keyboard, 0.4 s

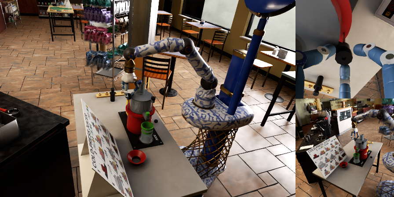R -66 604 1095, 0 100 0, -96 0 -28, 33, tips 0 -24 146, 21 12 147, -21 13 146. Base. Camera 878, 4 50 87, 100 -9 0

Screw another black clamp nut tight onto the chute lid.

> x9 thumb 0 4 0 index -4 -2 1 middle 3 -2 0
